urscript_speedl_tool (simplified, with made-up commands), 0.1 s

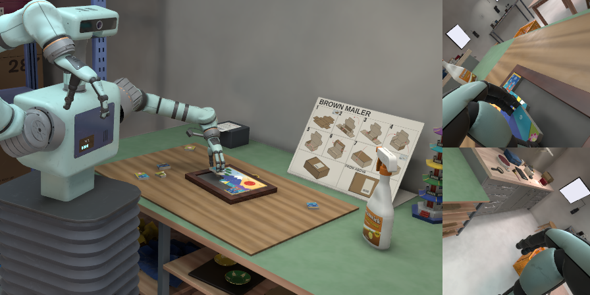R -268 338 1216, 0 100 0, 90 0 -44, 81, tips 13 -10 103, 18 89 104, 3 90 105. L 16 809 2154, 5 99 -11, -45 12 88, 49, tips 12 -9 104, 18 -70 105, 3 -70 105. Base. Camera 874, 2 32 95, 100 -5 0

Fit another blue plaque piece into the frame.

right: speedl(in_tool([0.000, 0.000, 0.000, 0.00, 0.00, 0.00]), a=5)
right: rq_move(0)
right: set_thumb([0.000, 0.000, 0.000])
right: set_index([0.000, 0.000, 0.000])
right: set_middle([0.000, 0.000, 0.000])
left: speedl(in_tool([0.015, -0.037, 0.018, 0.08, -0.06, -0.52]), a=5)
left: rq_move(147)
left: set_thumb([0.000, 0.000, 0.000])
left: set_index([0.000, 0.000, 0.000])
left: set_middle([0.000, 0.000, 0.000])
set_base([0.000, 0.000, 0.00])
